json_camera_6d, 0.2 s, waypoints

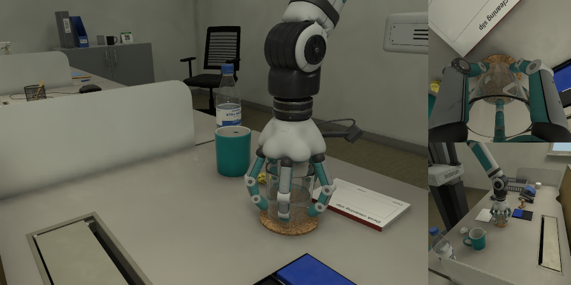R 125 99 597, 3 94 34, -81 22 -54, 66, tips 0 -43 146, 39 -13 146, 23 33 146, -23 33 146, -40 -13 146. Camera 339, -4 -94 -34
{"arm": {"position": [0.125, 0.099, 0.597], "rotation": [0.583, 0.261, -0.769, -0.812, 0.224, -0.539], "gripper": 0.066, "thumb": [0.000, -0.043, 0.146], "index": [0.039, -0.013, 0.146], "middle": [0.023, 0.033, 0.146], "ring": [-0.023, 0.033, 0.146], "little": [-0.040, -0.013, 0.146]}}

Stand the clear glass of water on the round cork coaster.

{"arm": {"position": [0.125, 0.099, 0.598], "rotation": [0.583, 0.260, -0.770, -0.812, 0.226, -0.538], "gripper": 0.067, "thumb": [0.000, -0.043, 0.146], "index": [0.040, -0.013, 0.146], "middle": [0.023, 0.034, 0.146], "ring": [-0.023, 0.034, 0.146], "little": [-0.041, -0.013, 0.146]}}
